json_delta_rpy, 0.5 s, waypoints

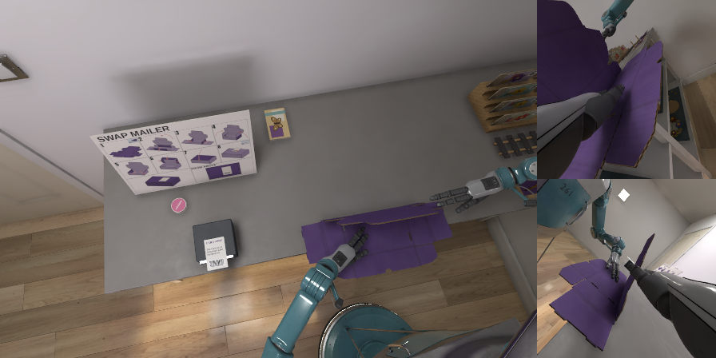R 482 -269 876, 4 38 -92, 10 92 38, 30, tips 56 104 75, 27 144 97, 4 153 102. L 441 93 762, 13 -23 -96, -44 86 -26, 29, tips 55 -104 74, 27 -143 97, 4 -154 101. Base. Camera 386 373 1812, 34 -11 -93, -31 -95 0

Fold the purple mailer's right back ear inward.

{"right": {"position": {"x": 27.3, "y": -45.6, "z": -60.0}, "rotation": {"roll": -5.9, "pitch": 1.0, "yaw": -13.1}, "thumb": {"thumb_x": -0.4, "thumb_y": 0.9, "thumb_z": -0.8}, "index": {"index_x": 0.4, "index_y": -0.3, "index_z": 0.3}, "middle": {"middle_x": 0.4, "middle_y": -0.3, "middle_z": -0.2}}, "left": {"position": {"x": -3.7, "y": 4.1, "z": -12.7}, "rotation": {"roll": 3.6, "pitch": 2.8, "yaw": -0.5}, "grip": 0.15, "thumb": {"thumb_x": -0.2, "thumb_y": -0.2, "thumb_z": -0.3}, "index": {"index_x": 0.0, "index_y": 3.0, "index_z": 3.0}, "middle": {"middle_x": 1.1, "middle_y": 21.7, "middle_z": 19.1}}, "base": {"forward": 0.1, "left": -0.1, "turn_left": 0.0}}
